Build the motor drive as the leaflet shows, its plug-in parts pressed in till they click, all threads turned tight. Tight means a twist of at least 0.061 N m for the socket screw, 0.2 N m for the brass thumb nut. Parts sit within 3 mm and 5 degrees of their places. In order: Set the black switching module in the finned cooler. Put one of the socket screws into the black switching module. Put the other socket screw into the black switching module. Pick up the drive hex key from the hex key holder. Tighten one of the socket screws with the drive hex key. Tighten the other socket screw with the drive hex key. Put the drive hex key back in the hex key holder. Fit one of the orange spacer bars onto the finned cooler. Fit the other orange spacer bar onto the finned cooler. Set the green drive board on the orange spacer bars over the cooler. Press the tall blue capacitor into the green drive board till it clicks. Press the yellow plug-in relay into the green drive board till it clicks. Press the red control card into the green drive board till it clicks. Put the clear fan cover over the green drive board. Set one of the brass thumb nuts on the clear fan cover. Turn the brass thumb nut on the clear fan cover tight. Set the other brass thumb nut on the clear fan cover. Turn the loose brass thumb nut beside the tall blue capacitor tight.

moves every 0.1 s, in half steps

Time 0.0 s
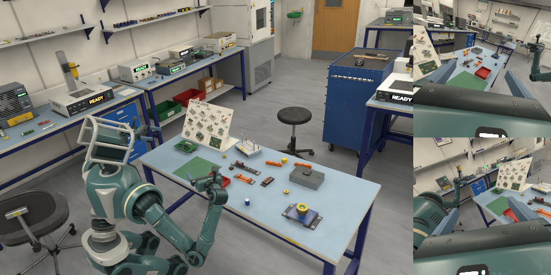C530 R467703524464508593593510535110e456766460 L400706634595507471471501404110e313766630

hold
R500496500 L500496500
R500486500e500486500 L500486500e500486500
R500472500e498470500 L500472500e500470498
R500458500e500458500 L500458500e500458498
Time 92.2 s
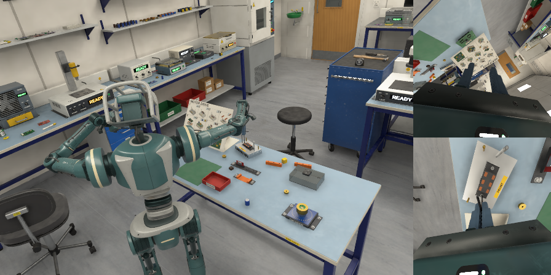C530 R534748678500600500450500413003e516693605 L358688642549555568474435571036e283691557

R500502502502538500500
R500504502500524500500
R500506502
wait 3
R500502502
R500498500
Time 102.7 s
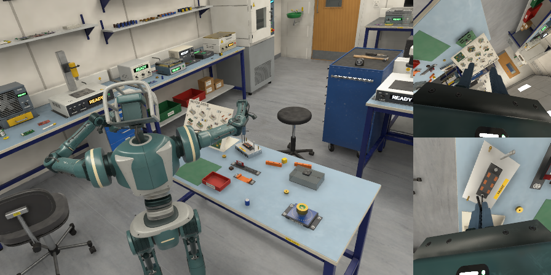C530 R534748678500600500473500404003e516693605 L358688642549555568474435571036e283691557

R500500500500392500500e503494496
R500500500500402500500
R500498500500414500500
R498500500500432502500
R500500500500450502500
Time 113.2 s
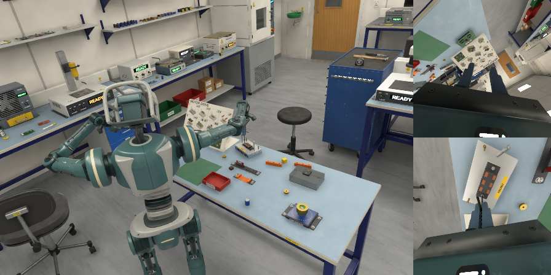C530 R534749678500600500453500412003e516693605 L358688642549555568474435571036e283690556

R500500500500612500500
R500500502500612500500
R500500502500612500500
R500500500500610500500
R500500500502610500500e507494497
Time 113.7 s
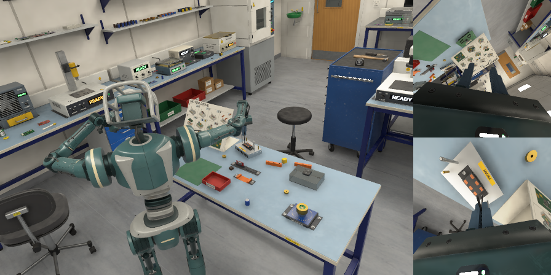C530 R534749678500600500400500501003e515694606 L358688642549555568474435571036e283690556

R500500500502612500500
R500500500500612500500
R500500502500612500500
R500500502500612500500
R500500500500612498500
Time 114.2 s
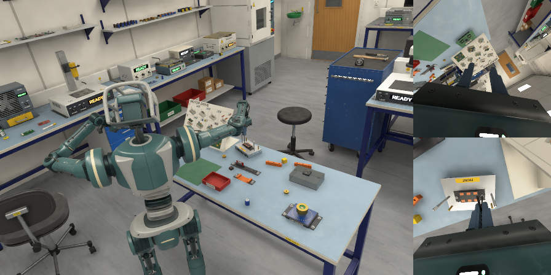C530 R534749678500600499447500585003e516694606 L358688642549555568474435571036e283690557

R500500500500612498500
R500500500502612500500
R500500500502610500500
R500500502500610500500
R500500502500612500500
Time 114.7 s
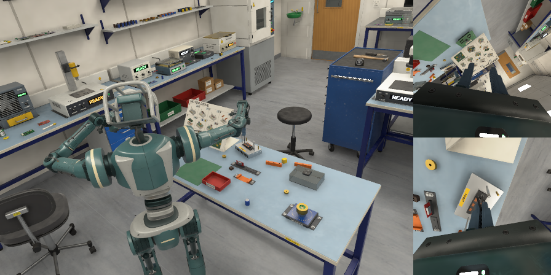C530 R534749678500600499542501591003e515695606 L358688642549555568474435571036e283690557

R500500500500612498500e502496498
R500500500500610498500
R500500500500600500500
R500500500500588500500
R500500500500570500500
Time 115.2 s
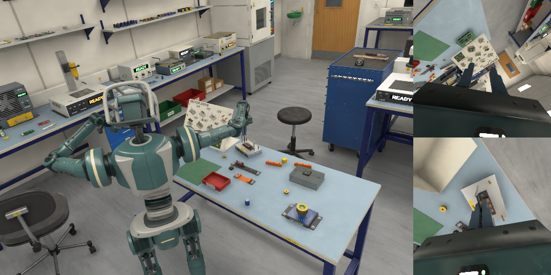C530 R534749678500600500597500525003e515695606 L358688642549555568474435571036e283690556

R500500500500550498500
R500498500500520500500
R500496500500496500500
R500494500500490500500
R500494500500490500500
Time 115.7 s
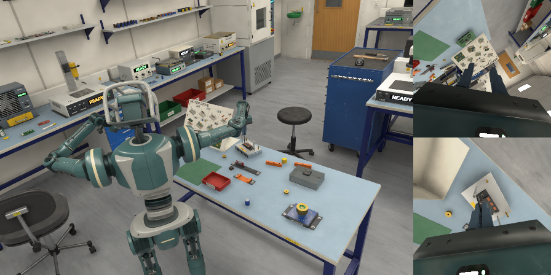C530 R534749678500600500599500514003e515695606 L358688642549555568474435571036e283690556

R500494500500480500500
R500498500500464500500
R500500500500442500500
R500500500500424500500
R500500500500408500500
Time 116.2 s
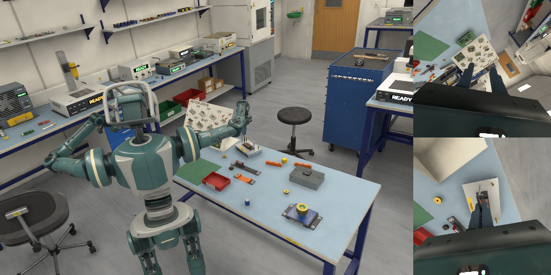C530 R534748678500600500586500551003e515695606 L358688642549555568474435571036e283690556

R500500500500398500500
R500500500500392502500
R500500500500390502500e500494498
R500500500500390500500
R500500500500390500500
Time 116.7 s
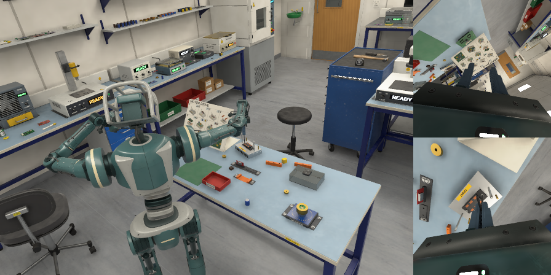C530 R534748678500600500498500600003e516694605 L358688642549555568474435571036e283690556

R500500500500390500500
R500500500500390500500
R500500500500390500500
R500500500500390502500
R500500500500390502500e500494500
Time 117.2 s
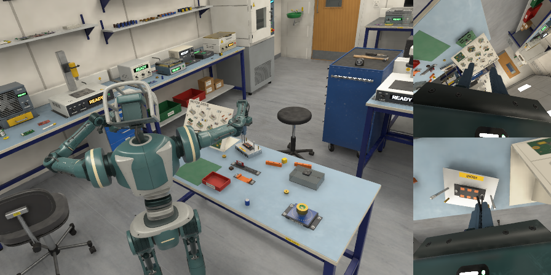C530 R534748678500600500421500562003e516694605 L358688642549555568474435571036e283690556

R500498502500392500500
R500498500500390500500
R500500500500390500500
R500500500500390500500
R500500500500390500500
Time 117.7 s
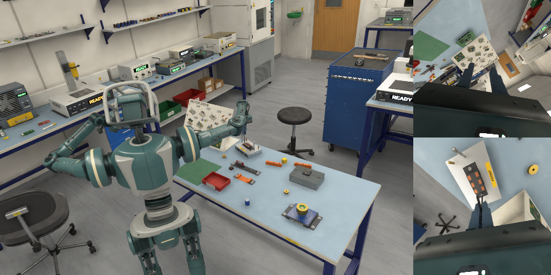C530 R534748678500600500405500469003e516693605 L358688642549555568474435571036e283690556

R500500500500390500500
R500500500500390500500
R500500500500390500500e502492498
R500500500500390500500
R500500500500390500500
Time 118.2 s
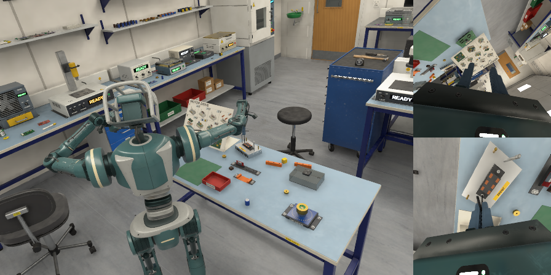C530 R534748678500600500483500401003e516692605 L358688642549554568474435571036e283690556

R500500500500392500500
R500500500500402500500
R500500500500414500500
R500500500500432500500
R500500500500450500500
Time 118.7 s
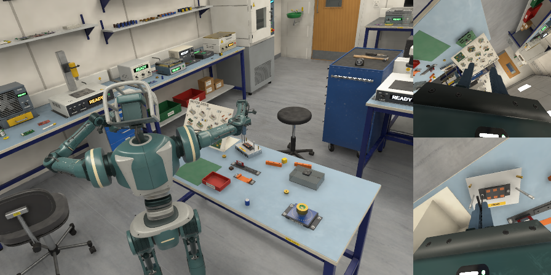C530 R534748678500600500552500415003e516692605 L358688642549555568474435571036e283690556

R500500500500472500500
hold
hold
R500502500
hold
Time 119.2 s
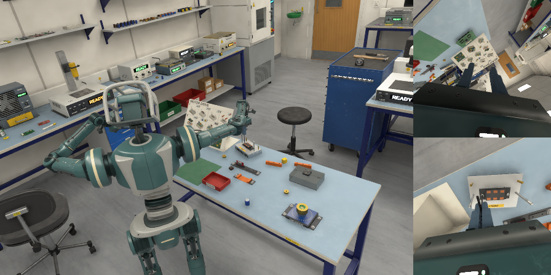C530 R534748678500600500562500422003e516692605 L358688642549555568474435571036e283690556

R500504500
R500506500
R500506500
R500506500
hold
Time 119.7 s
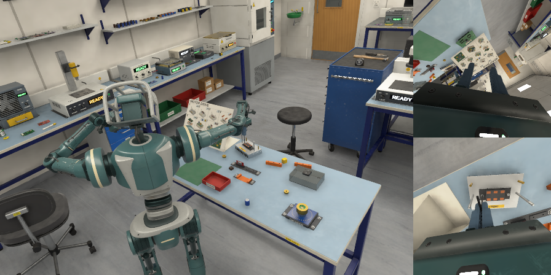C530 R534749678500600500562500422003e516693605 L358688642549555568474435571036e283690556

hold
hold
R500500500500518500500
R500500500500538500500
R500500500500558500500
R500500500500576500500
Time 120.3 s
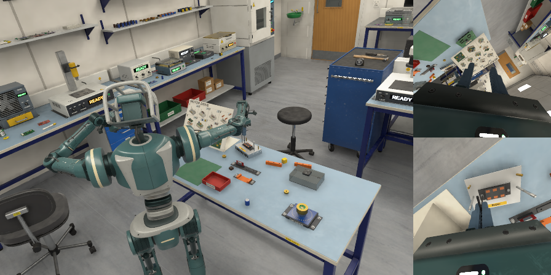C530 R534749678501600500548500412003e516693605 L358688642549555568474435571036e283690556

R500500500500592500500e500496502
R500500500500604500500
R500500500500610500500
R500500500500612500500
R500500500500612500500
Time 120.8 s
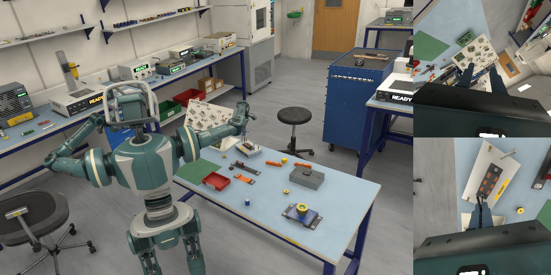C530 R534749678500600500454500411003e516693605 L358688642549555568474435571036e283690556

R500500500500612500500
R500500500500612500500
R500500500502612500500
R500500500502610500500e504498499
R500500502500610500500
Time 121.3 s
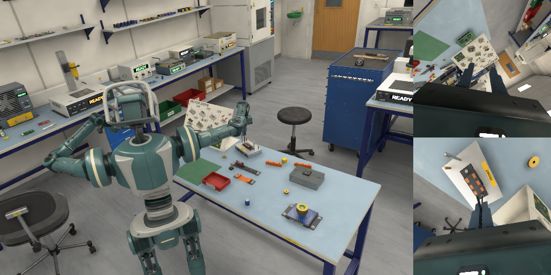C530 R534749678500600500402500481003e516694605 L358688642549555568474435571036e283690556

R500500502500612500500
R500500502500612500500
R500500500502612500500
R500500500502612500500
R500500500500612500500e502496498
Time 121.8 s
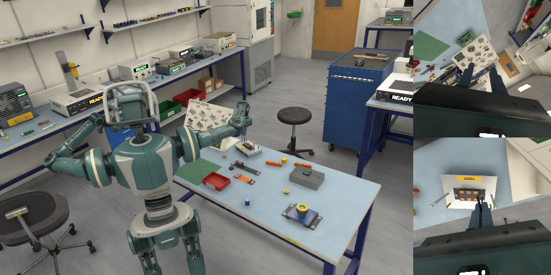C530 R534750678500600500439500579003e516694605 L358688642549555568474435571036e283690556

R500500502500612500500
R500500502500612498500
R500500500500610498500
R500500500502610500500
R500500500502612500500
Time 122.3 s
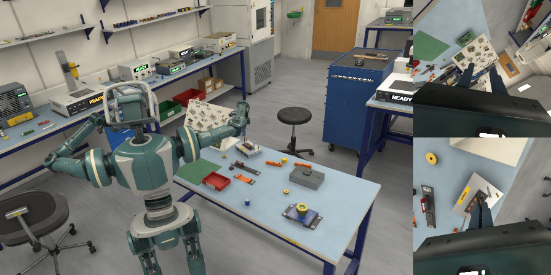C530 R534750678500600500533500594003e516694605 L358688642549555568474435571036e283690557

R500500502500612500500
R500500502500610500500
R500500502500600500500
R500500500500588498500e503496496
R500500500500570498500
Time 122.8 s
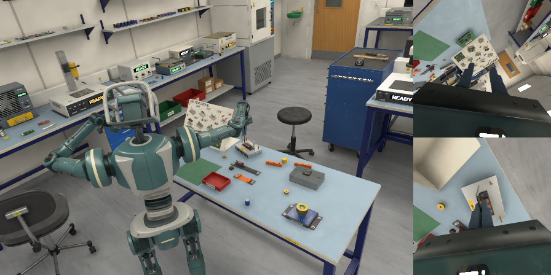C530 R534750678500600499593500538003e515695606 L358688642549555568474435571036e283690557

R500500500502550500500
R500498500502520500500
R500496502500496500500
R500494502500490500500
R500494500500490500500
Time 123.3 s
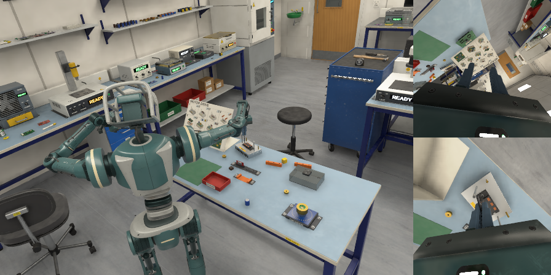C530 R534749678500600500599500514003e515695606 L358688642549555568474435571036e283690557

R500494500502480500500
R500498500500464500500
R500500500500442500500
R500500500500424500500
R500500500500408500500
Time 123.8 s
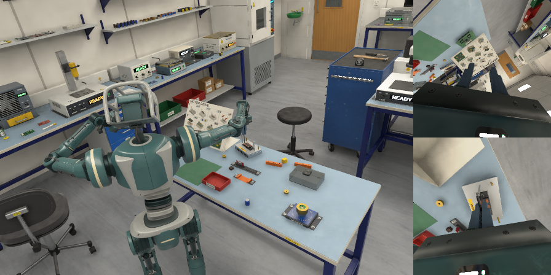C530 R534748678500600500586500552003e516694605 L358688642549555568474435571036e283690557

R500500500500398500500
R500500500500392500500
R500500500500390500500
R500500500500390500500
R500500500500390500500e502492500
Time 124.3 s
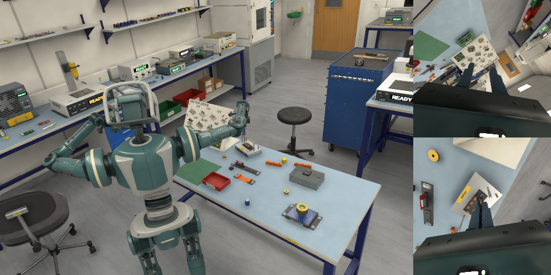C530 R534748678500600500508500600003e516694605 L358688642549555568474435571036e283690557

R500500500500390500500
R502500500500390500500
R500500498498392500500
R500500500498390500500
R500500500500390500500
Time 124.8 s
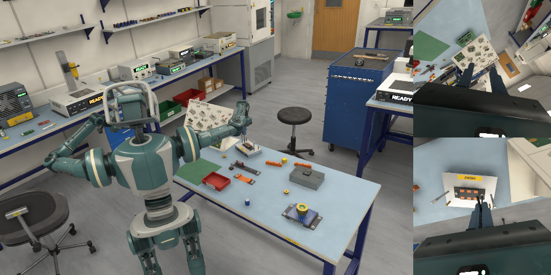C530 R534748678500600500421500562003e516693605 L358688642549555568474435571036e283690556

R500500500500390502500
R500500500500390500500
R500500500500390500500
R500500500500390500500e502492498
R500500500500390500500
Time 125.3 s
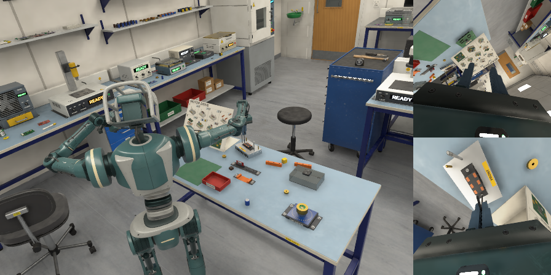C530 R534748678500600500402500478003e516693605 L358688642549555568474435571036e283690556

R500498500500390500500
R500500500500390500500
R500500500500390500500
R500500500500390500500
R500500500500390500500
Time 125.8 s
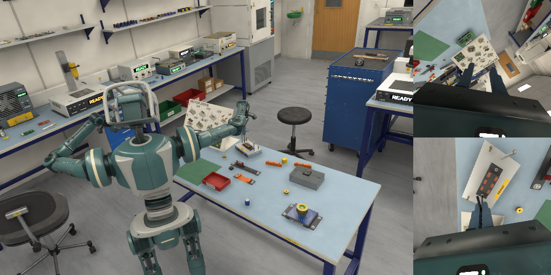C530 R534748678500600500464500407003e516693605 L358688642549555568474435571036e283690556

R500500500500392500500
R500500500500402500500
R500500500500414500500
R500500500500432500500
R500500500500450500500
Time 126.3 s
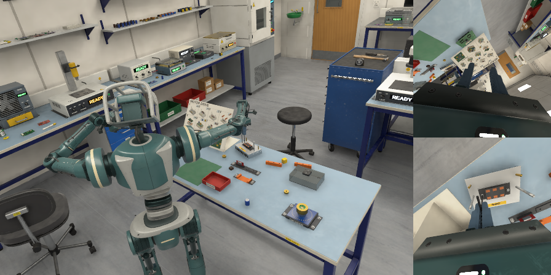C530 R534748678500600500552500415003e516693605 L358688642549555568474435571036e283690556

R500500500500472500500
hold
hold
hold
R500502500
R500504500
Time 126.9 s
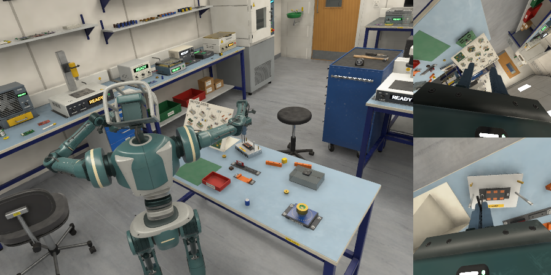C530 R534748678500600500563500422003e516693605 L358688642549555568474435571036e283690556

R500506500
R500506500
R500506500
hold
hold
hold
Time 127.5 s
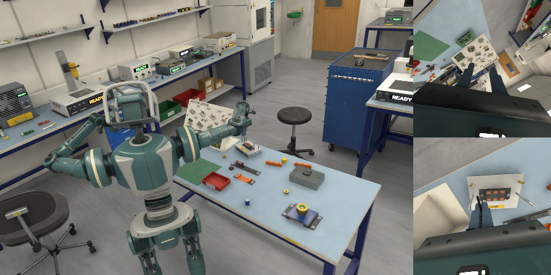C530 R534750678500600500562500422003e516693605 L358688642549555568474435571036e283690556

R500500500500518500500e502492500
R500500500500538500500
R500500500500558500500
R500500500500576500500
R500500502500592500500
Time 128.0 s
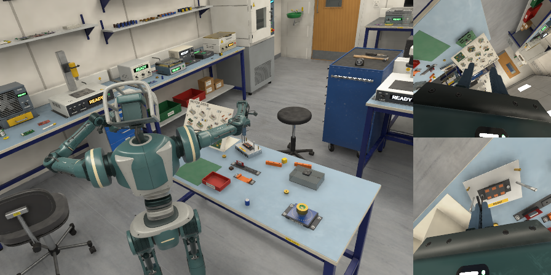C530 R534750678500600500528500404003e516692605 L358688642549555568474435571036e283690556

R500500502500604500500
R500500500500610500500
R500500500502612500500
R500500500502612500500
R500500500500612500500
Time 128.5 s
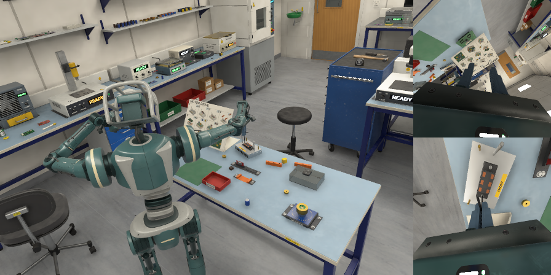C530 R534750678500600500437500422003e516693605 L358688642549555568474435571036e283690556

R500500502500612500500e500494502
R500500502500612500500
R500500500500612500500
R500500500500612500500
R500500500502610500500
